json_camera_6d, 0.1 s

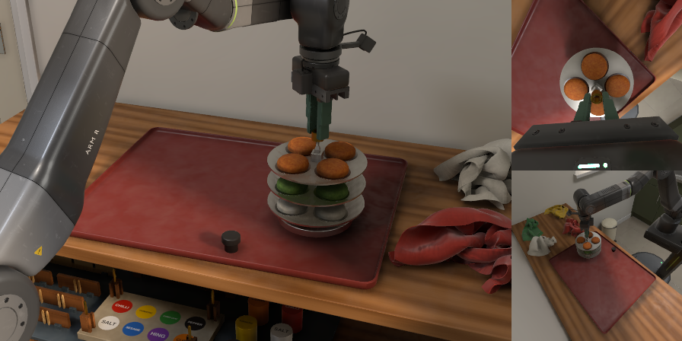R 109 -72 1226, 1 88 47, 47 41 -78, 21. Base. Camera 702, -1 -88 -47
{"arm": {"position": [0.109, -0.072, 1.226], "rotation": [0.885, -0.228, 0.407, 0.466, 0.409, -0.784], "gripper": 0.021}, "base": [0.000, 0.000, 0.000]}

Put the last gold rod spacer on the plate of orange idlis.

{"arm": {"position": [0.109, -0.058, 1.234], "rotation": [0.885, -0.228, 0.407, 0.466, 0.409, -0.784], "gripper": 0.000}, "base": [0.000, 0.000, 0.000]}
